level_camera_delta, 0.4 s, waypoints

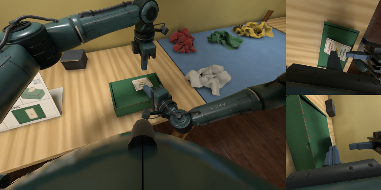R 14 402 349, -51 20 84, -12 -98 17, 0. L 5 343 420, -1 100 -1, 32 -1 -95, 0. Base. Head 0 52. Camera 525, 0 79 62, 100 0 0

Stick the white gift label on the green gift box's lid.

R501531494500500500499 L475555519500502500500 B500500500 E500499
